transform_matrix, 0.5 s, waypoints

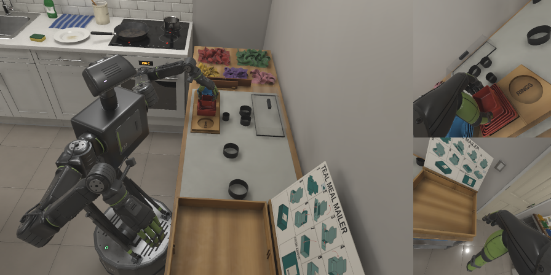R 433 -372 309, 0 0 -100, 100 0 0, 96, tips 15 -12 123, 21 106 124, 4 106 125, -13 107 122, -28 104 102. L 215 547 125, 2 0 -100, -94 -33 -1, 54, tips 15 -11 124, 21 -80 125, 4 -81 125, -12 -81 122, -28 -77 109. Base. Camera 770 -729 1140, -28 67 -69, 90 43 5
right matrix: 0.001 1.000 0.000 0.433 1.000 -0.001 0.001 -0.372 0.001 0.000 -1.000 0.309; gripper: 0.096; thumb: 0.015 -0.012 0.123; index: 0.021 0.106 0.124; middle: 0.004 0.106 0.125; ring: -0.013 0.107 0.122; little: -0.028 0.104 0.102
left matrix: 0.333 -0.943 0.015 0.215 -0.943 -0.333 -0.004 0.547 0.009 -0.013 -1.000 0.125; gripper: 0.054; thumb: 0.015 -0.011 0.124; index: 0.021 -0.080 0.125; middle: 0.004 -0.081 0.125; ring: -0.012 -0.081 0.122; little: -0.028 -0.077 0.109
base: 0.000 0.000 0.000

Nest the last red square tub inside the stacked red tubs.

right matrix: 0.001 1.000 -0.001 0.433 1.000 -0.001 0.001 -0.372 0.001 -0.001 -1.000 0.309
left matrix: 0.397 -0.918 0.011 0.214 -0.918 -0.397 0.000 0.558 0.004 -0.010 -1.000 0.125; gripper: 0.040; thumb: 0.016 -0.025 0.123; index: 0.021 -0.072 0.124; middle: 0.004 -0.077 0.124; ring: -0.012 -0.079 0.122; little: -0.028 -0.078 0.109
